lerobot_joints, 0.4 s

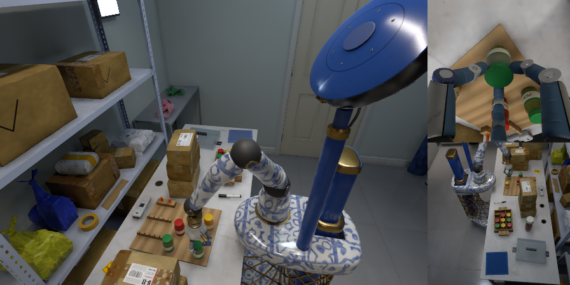R joints -59 32 -33 126 36 30 -22, 375 183 92, 1 1 -100, 94 34 1, 38, tips 0 -27 146, 24 13 146, -23 14 146. Torso joints 539. Base. Camera 145 749 1041, 20 -81 -56, -98 -21 -3
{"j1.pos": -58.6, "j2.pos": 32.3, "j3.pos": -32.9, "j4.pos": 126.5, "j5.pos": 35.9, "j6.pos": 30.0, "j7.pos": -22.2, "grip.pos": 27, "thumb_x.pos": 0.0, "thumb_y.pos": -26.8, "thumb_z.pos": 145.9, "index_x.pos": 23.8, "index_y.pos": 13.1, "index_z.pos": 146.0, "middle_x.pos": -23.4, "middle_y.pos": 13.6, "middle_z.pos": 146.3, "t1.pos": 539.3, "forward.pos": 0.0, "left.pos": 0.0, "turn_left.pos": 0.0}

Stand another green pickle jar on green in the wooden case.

{"j1.pos": -61.0, "j2.pos": 29.2, "j3.pos": -36.1, "j4.pos": 126.5, "j5.pos": 32.3, "j6.pos": 32.9, "j7.pos": -19.6, "grip.pos": 16, "thumb_x.pos": 0.0, "thumb_y.pos": -13.6, "thumb_z.pos": 140.1, "index_x.pos": 6.8, "index_y.pos": 3.4, "index_z.pos": 137.4, "middle_x.pos": -6.2, "middle_y.pos": 2.9, "middle_z.pos": 137.6, "t1.pos": 539.5, "forward.pos": -0.1, "left.pos": 0.1, "turn_left.pos": 0.0}
